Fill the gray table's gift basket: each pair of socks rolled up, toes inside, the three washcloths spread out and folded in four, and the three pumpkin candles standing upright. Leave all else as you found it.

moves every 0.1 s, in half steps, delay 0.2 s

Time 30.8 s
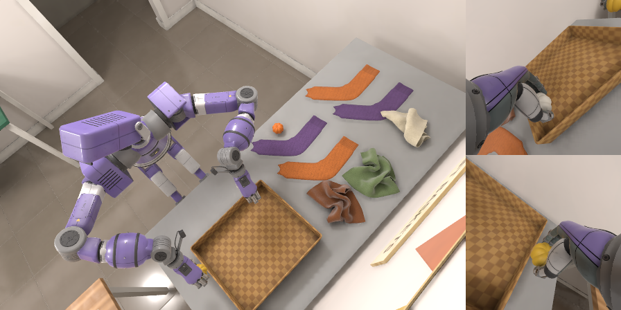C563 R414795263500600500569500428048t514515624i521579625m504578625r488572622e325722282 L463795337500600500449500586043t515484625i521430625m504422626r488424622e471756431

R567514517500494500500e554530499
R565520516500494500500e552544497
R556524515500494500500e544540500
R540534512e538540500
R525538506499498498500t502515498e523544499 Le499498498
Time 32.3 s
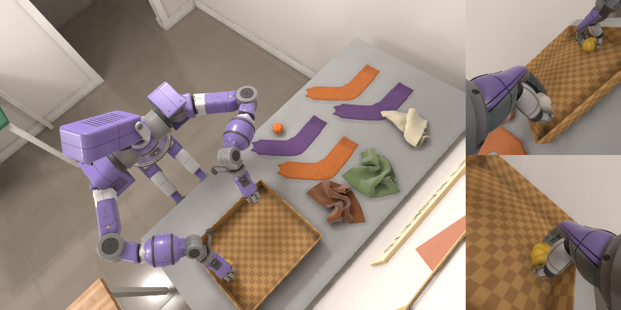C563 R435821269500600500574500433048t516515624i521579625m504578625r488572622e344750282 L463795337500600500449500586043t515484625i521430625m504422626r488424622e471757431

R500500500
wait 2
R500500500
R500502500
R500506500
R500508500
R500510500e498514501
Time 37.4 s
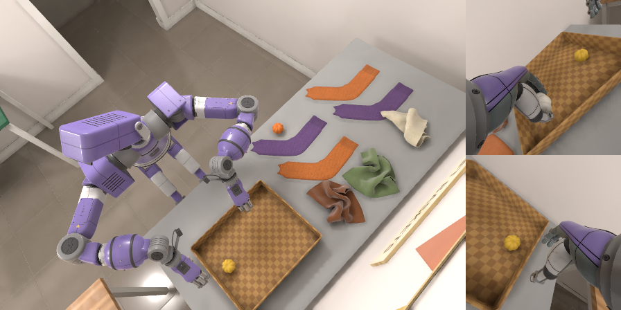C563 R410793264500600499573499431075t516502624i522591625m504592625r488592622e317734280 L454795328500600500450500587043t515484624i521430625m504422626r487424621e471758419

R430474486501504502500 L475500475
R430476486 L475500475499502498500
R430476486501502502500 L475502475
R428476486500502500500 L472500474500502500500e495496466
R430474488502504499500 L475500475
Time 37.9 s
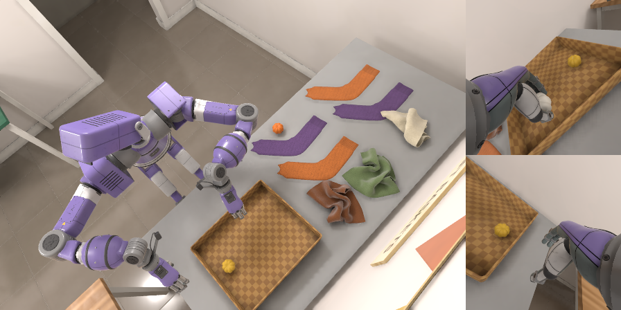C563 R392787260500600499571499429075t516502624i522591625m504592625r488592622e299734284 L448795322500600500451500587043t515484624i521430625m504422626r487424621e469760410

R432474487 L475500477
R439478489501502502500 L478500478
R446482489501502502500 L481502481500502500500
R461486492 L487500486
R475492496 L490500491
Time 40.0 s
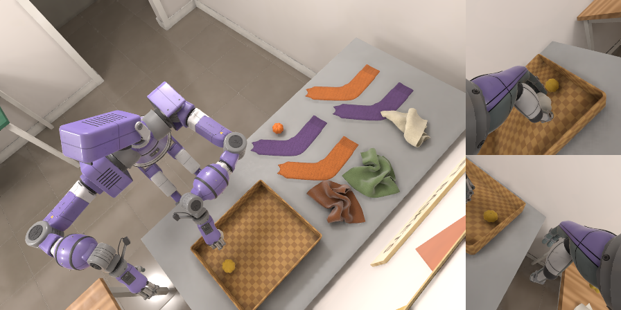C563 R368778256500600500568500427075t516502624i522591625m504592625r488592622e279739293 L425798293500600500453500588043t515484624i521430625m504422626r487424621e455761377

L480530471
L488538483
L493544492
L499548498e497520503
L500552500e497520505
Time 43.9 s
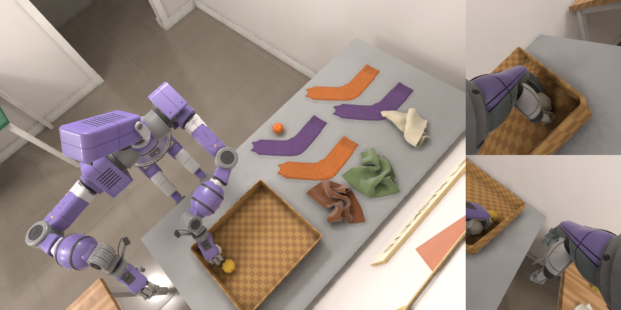C563 R368779256500600500568500427075t516502624i522591625m504592625r488592622e279739293 L418824283500600500453500588054t516489625i521423625m504417626r487418622e444773371

hold
hold
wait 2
L500492500
L500480500
L500464500
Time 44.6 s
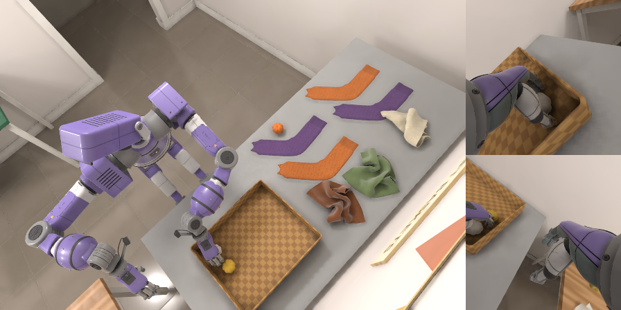C563 R368779256500600500568500427075t516502624i522591625m504592625r488592622e279739293 L418824283500600500453500588073t515498625i521410625m504409625r487409622e444773371

L500450500
L502436499
L503430503503500501500t500503500i500497500m500497500r500497500
L508434512t500505500i500495500m500495500r500495500e518462502
L515446527502498499500
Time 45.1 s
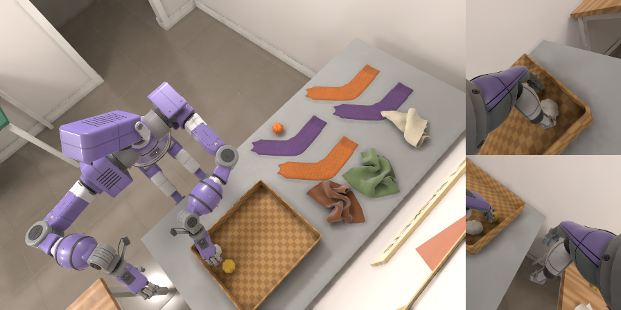C563 R368779256500600500568500427075t516502624i522591625m504592625r488592622e279739293 L418812283500600500453500588074t515498625i521409625m504409625r487409622e446769370

L525460544500496500500
L535474560500494500500i500499500
L544486574500494500500
L550492585502494499500e552498573
L548496587502494499500e550496578
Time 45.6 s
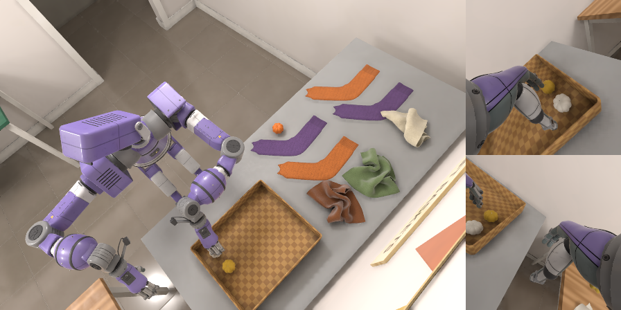C563 R368779256500600500568500427075t516502624i522591625m504592625r488592622e279739293 L424800293500600500450500587083t515503625i521404625m504405625r487404622e453763375

L549498589503492501500e545498584
L548498587501492502500e538500587
L550496586500492500500e534496590
L551496588502494499500
L548498587503494501500
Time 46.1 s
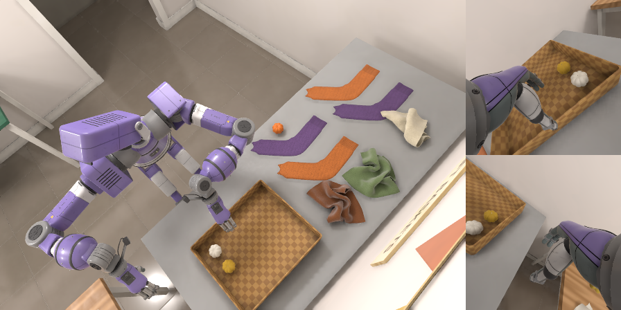C563 R368778256500600500568500427075t516502624i522591625m504592625r488592622e279739293 L436799316500600499445500583083t515503625i521404625m504405625r487404622e465763396

L548496585503494501500
L551496588502492499500
L551496588502492499500e504480606
L550496586502492499500e499474610
L548498585501494502500
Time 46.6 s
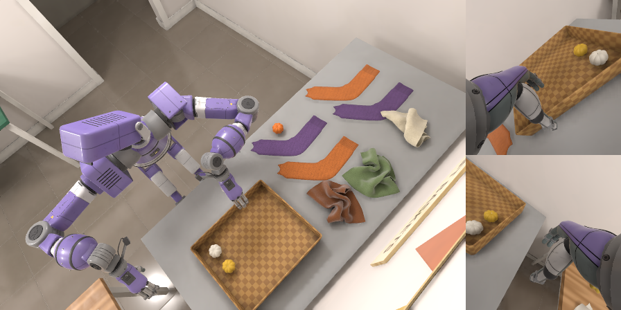C563 R368779256500600500568500427075t516502624i522591625m504592625r488592622e279739293 L449798338500600500440500580083t515503625i521404625m504405625r487404622e470761422

L548500585501494502500
L548502585500494500500
L548506587502494499500
L546508588502494499500
L546510588500492500500
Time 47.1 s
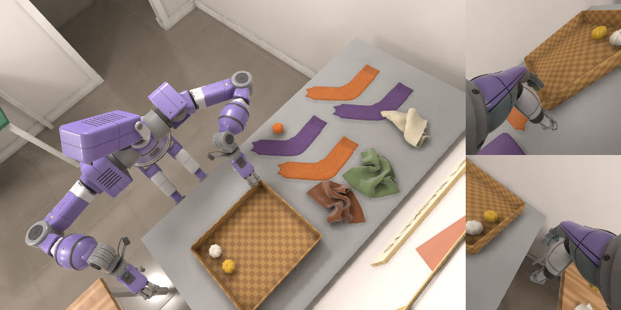C563 R368779256500600500568500427075t516502624i522591625m504592625r488592622e279739293 L462798361500600500435500576083t515503625i521404625m504405625r487404622e467755451

L546512588500492500500
L546512588500494500500
L548512587500494500500
L548512587500494500500e438462561
L546512588500494500500
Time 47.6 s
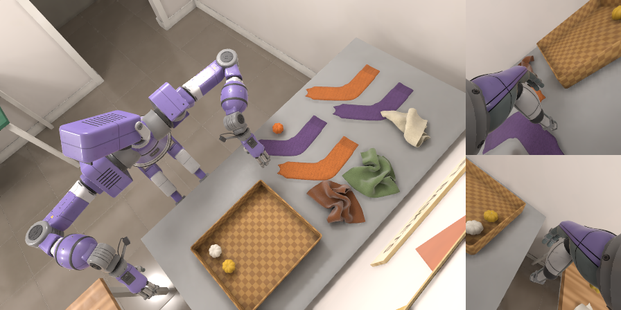C563 R368779256500600500568500427075t516502624i522591625m504592625r488592622e279739293 L474801384500600500431500572083t515503625i521404625m504405625r487404622e453744475

L546512588500494500500
L546514588503494501500
L548512585500494500500
L548512587500492500500e461478522
L546512586500492500500e466484518
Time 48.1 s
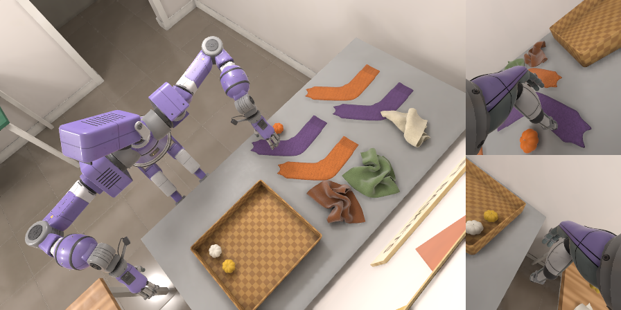C563 R368779256500600500568500427075t516502624i522591625m504592625r488592622e279739293 L486804407500600501427499569083t515503625i521404625m504405625r487404622e438734487

L541510577e476488510
L536508568502496499500
L527506548502496499500
L517504532
hold
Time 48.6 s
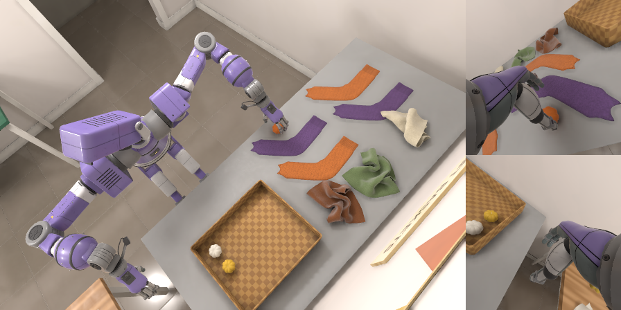C563 R368778256500600500568500427075t516502624i522591625m504592625r488592622e279739293 L497806427500600500424500565083t515503625i521404625m504405625r487404622e430730491

L502500506
L500500500
hold
Lt500498500i500502500m500501500r500501500
L500504500t500496500m500502500
L500510500t500499500i500501500m500501500
L500518500
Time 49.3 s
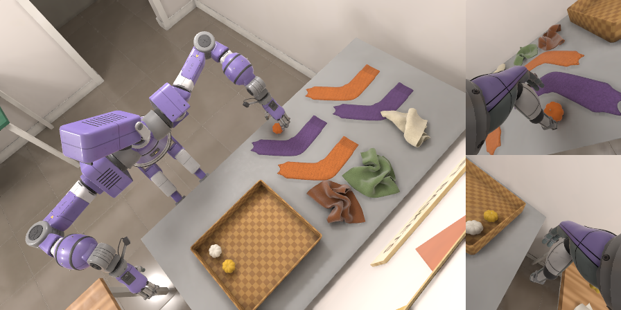C563 R368778256500600500568500427075t516502624i522591625m504592625r488592622e279739293 L499807430500600501423499564081t515501625i521405625m504405625r487405622e430729491

L499524498
L500530500
L500534500498500501500
L500536500
L500538500
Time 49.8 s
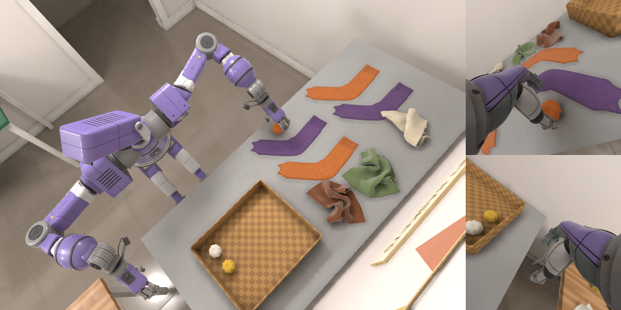C563 R368779256500600500568500427075t516502624i522591625m504592625r488592622e279739293 L499813429500600501423499564080t515501625i521406625m504406625r487405622e432730490

L498536501
L497536499
L500532500
L500526500
L500520500
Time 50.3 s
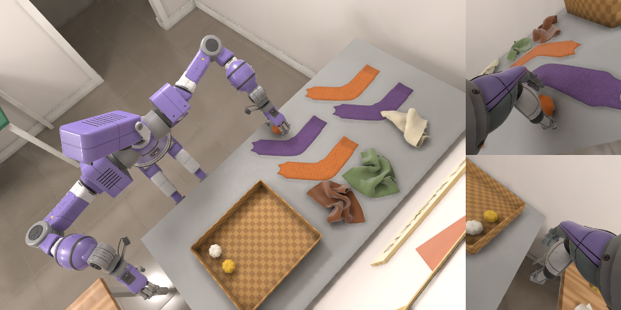C563 R368778256500600500568500427075t516502624i522591625m504592625r488592622e279739293 L498822429499600500424500564080t515501625i521406625m504406625r487405622e435733489

L500514500
hold
hold
hold
Lt500495500i500505500m500506500r500505500
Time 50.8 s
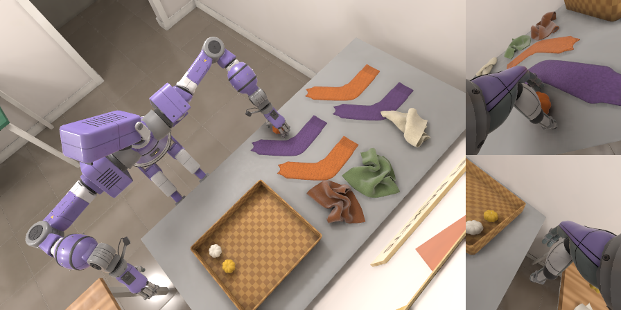C563 R368778256500600500568500427075t516502624i522591625m504592625r488592622e279739293 L498826429500600500423500564080t515501625i521406625m504406625r487405622e437735488

Lt500489500i500511500m500512500r500510500
Lt500489500i500512500m500512500r500511500
Lt500489500i500512500m500512500r500511500
Lt500490500i500512500m500512500r500512500
Lt499490500i500511500m500511500r500512500
Lt499503500i500505500m500499500r500505500
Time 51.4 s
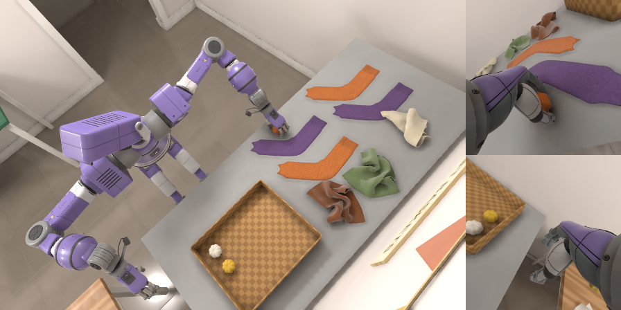C563 R368779256500600500568500427075t516502624i522591625m504592625r488592622e279739293 L498826429500600500424500564052t516488625i521421626m504421625r487419622e437735488

Lt499499499m500501499
Lt500492499i500502499m500502499r500501499
Lt500486498i500505498m500505499r500503499
Lt500486498i500505499
Lt500486498i500506499m500508499
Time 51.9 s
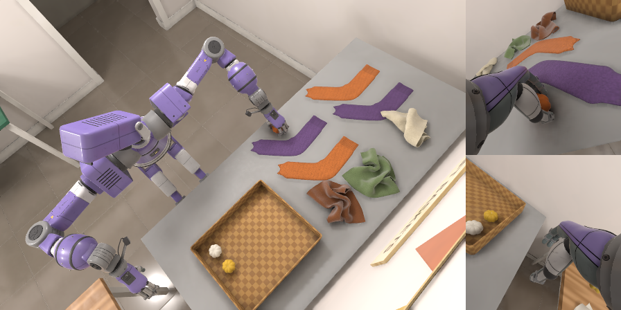C563 R368779256500600500568500427075t516502624i522591625m504592625r488592622e279739293 L498826429500600500424500564043t516485624i521430625m504424625r487425622e437735488

Lt499487498r501504499
Lt499486498m501509498
Lt498491499i500504500m501507499r501505499
L500498500
L500496500t498490499i500503500m500507499
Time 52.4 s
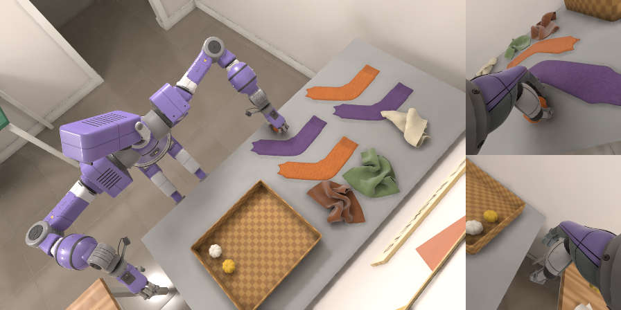C563 R368778256500600500568500427075t516502624i522591625m504592625r488592622e279739293 L498826429500600500424500564030t517478624i521437624m504429625r487426621e437735488

L500492500499498498500t497490498r500502500
L498488501t497493499i500499501m500505499r500501500
L499482503t497495499i500498501m500504499
L501478502t498498500i500497501r501501500e491498505
L501480502t501503501i500491501m500496501r500503500
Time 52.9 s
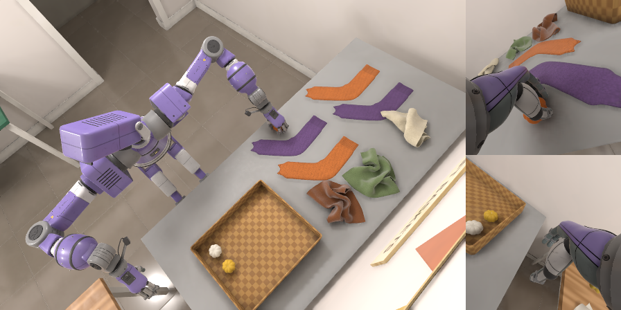C563 R368779256500600500568500427075t516502624i522591625m504592625r488592622e279739293 L498824429500600499423501564025t515475624i521439624m504432625r487426622e436734488

L498482501m500496501
L498488501r500502500
hold
hold
L500498500
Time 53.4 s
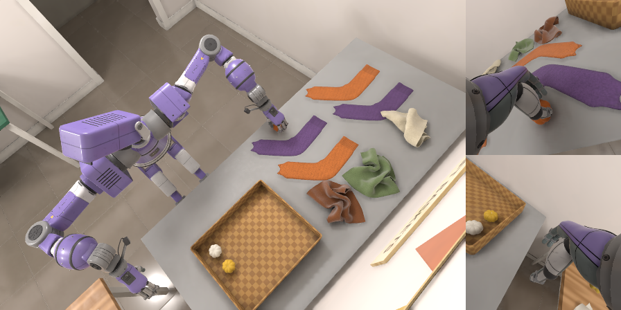C563 R368779256500600500568500427075t516502624i522591625m504592625r488592622e279739293 L498820430500600500423501564031t515476625i521430625m504430626r487430622e434733490

L500496500t500506500i500494500m500494500r500494500
Lt500511500i500489500m500488500r500489500
L500500500501502502500t500516500i500485500m500484500r500486500
Lt500517500i500483500m500483500r500484500
L500500500500500500500t500515500i500485500m500485500r500485500
hold
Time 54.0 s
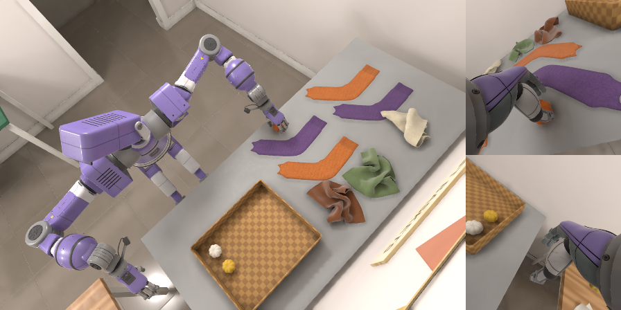C563 R368779256500600500568500427075t516502624i522591625m504592625r488592622e279739293 L498819430500600500423500564053t515487625i521419626m504419626r488419622e434732489

hold
hold
Lr500499500
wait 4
L503502501
L504504505
L505504509
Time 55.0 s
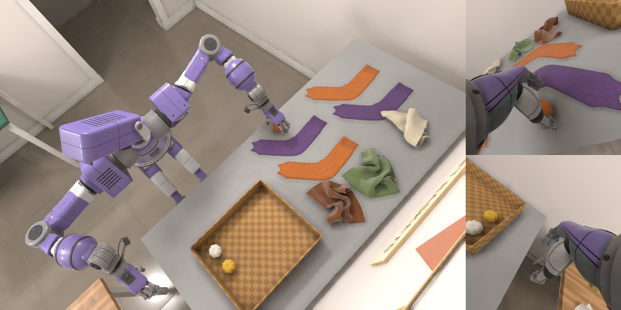C563 R368779256500600500568500427075t516502624i522591625m504592625r488592622e279739293 L498819430500600500423500564083t515502625i521404626m504404626r487404622e434732489

L508502512
L510502516
L510504518
L509510514
L506514511
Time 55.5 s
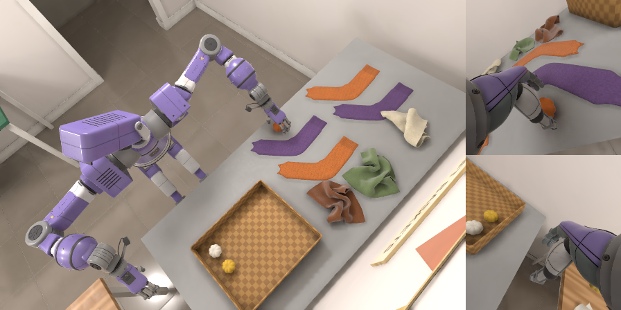C563 R368779256500600500568500427075t516502624i522591625m504592625r488592622e279739293 L500820432500600500423500564083t515502625i521404626m504404626r487404622e434732489

L502518506
L501520502
L502522499
L500518500
L500512500
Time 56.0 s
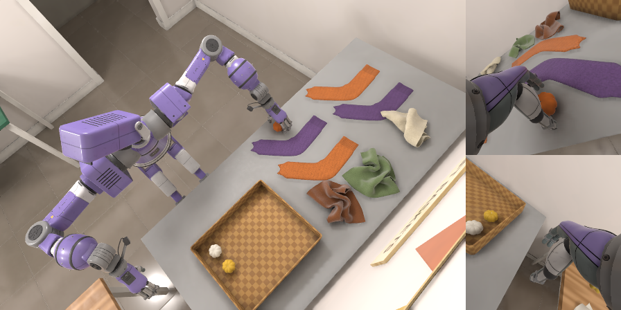C563 R368778256500600500568500427075t516502624i522591625m504592625r488592622e279739293 L501824434500600500423500564083t515502625i521404626m504404626r487404622e436733489

L500508500
hold
hold
hold
Lt500496500i500504500m500505500r500505500
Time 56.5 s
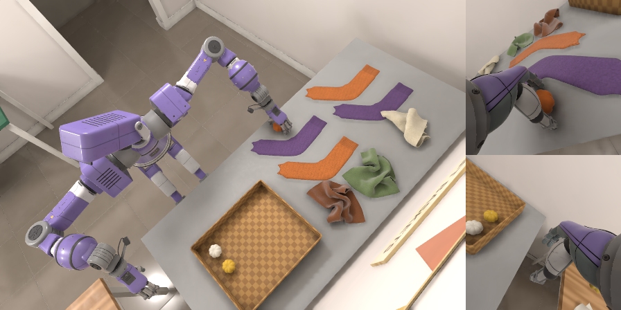C563 R368779256500600500568500427075t516502624i522591625m504592625r488592622e279739293 L501827434500600500423500564083t515502625i521404626m504404626r487404622e437734488

Lt500490500i500510500m500510500r500510500
Lt500490500i500511500m500511500r500511500
Lt500490500i500510500m500512500r500511500
Lt500491500i500511500m500512500r500512500
Lt500491500i500511500m500512500r500512500
Lt500491500i500511500m500506500r500505500
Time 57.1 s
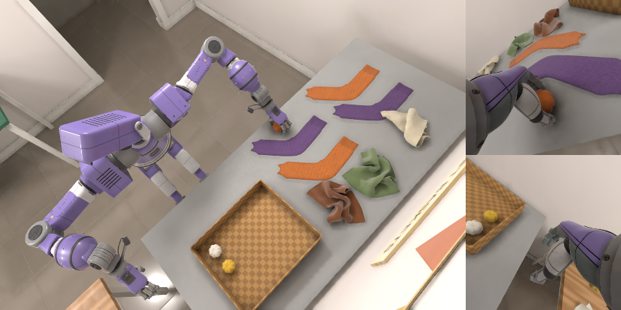C563 R368779256500600500568500427075t516502624i522591625m504592625r488592622e279739293 L501827434500600500423500564060t515491625i521416626m504416626r488416622e437734488

Lt500503499m500500499r500506500
Lt500498499i500502499m500502499
Lt500492499i500502499m500503499
Lt501485499i500503499m500504499
Lt501488499i500505499
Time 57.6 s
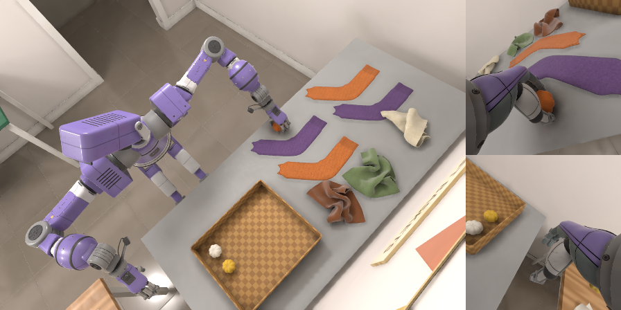C563 R368779256500600500568500427075t516502624i522591625m504592625r488592622e279739293 L501827434500600500423500564049t515489624i521427626m504424625r488429622e437734488

Lt501487499i500507499m500507499r500503500
Lt500488499
hold
Lr500502499
hold
L500498500
L500492500
L500484500
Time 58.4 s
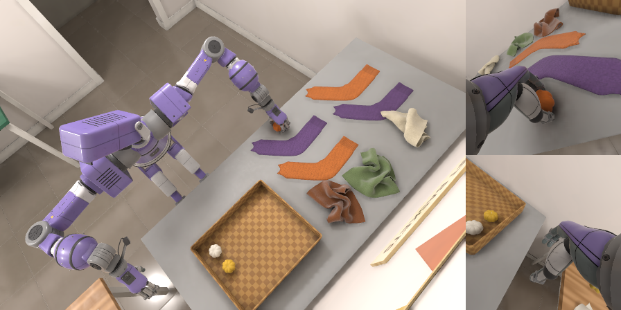C563 R368779256500600500568500427075t516502624i522591625m504592625r488592622e279739293 L501827434500600500423500564046t516487625i521427625m504425626r487432622e437734488

L500476500
L499468498
L499462496
L494460489
L489462479500502500500
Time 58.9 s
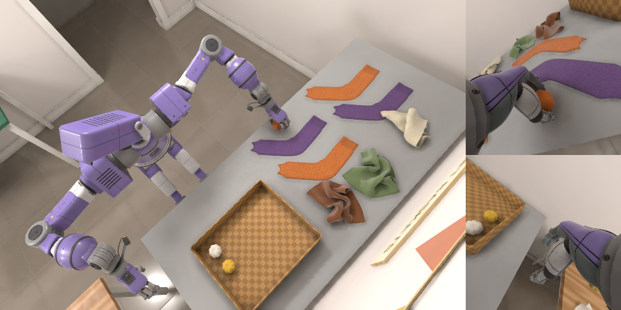C563 R368778256500600500568500427075t516502624i522591625m504592625r488592622e279739293 L501821434500600500423500564046t516487625i521427625m504425626r487432622e435732489

L483466461500504500500e493500504
L476472449500504500500
L470474436500504500500
L466474431500506500500
L466476431500506500500
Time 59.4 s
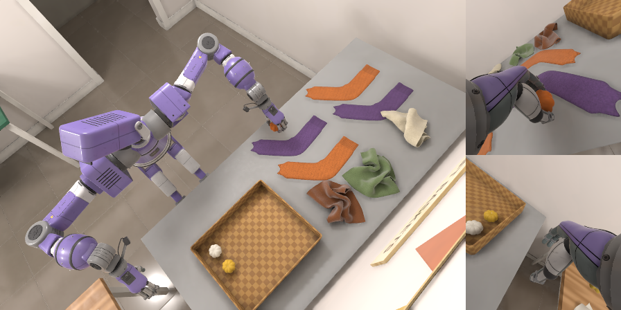C563 R368778256500600500568500427075t516502624i522591625m504592625r488592622e279739293 L497812425500600500425500566046t516487625i521427625m504425626r487432622e433731490

L465476427500506500500
L468478431500506500500
L469480428500506500500
L471482427500506500500
L473484425500508500500
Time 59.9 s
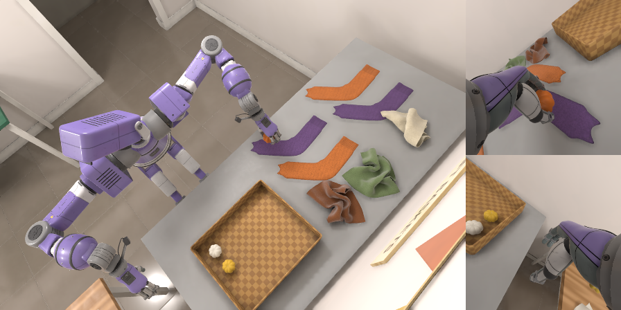C563 R368779256500600500568500427075t516502624i522591625m504592625r488592622e279739293 L488806407500600500428500570046t516487625i521427625m504425626r487432622e437733488

L473484425498508501500
L473484427498506501500
L473484427500506500500
L473486425500508500500
L471490425500508500500
